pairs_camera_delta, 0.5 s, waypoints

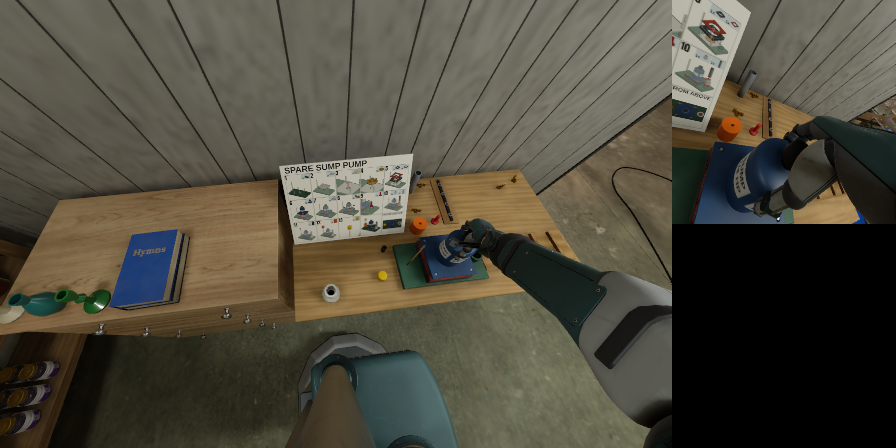R 369 56 653, -1 46 89, 47 -78 41, 75, tips 15 0 125, 25 91 125, 7 90 125. Base. Head 83 62. Camera 1635, 0 -47 -88

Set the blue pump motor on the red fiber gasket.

position x=-1 y=+7 z=+12 grip=-15 thumb thumb_x=+3 thumb_y=+48 thumb_z=-7 index index_x=-2 index_y=-26 index_z=-2 middle middle_x=+0 middle_y=-24 middle_z=-5 | base forward=+0 left=+0 turn_left=+0.0
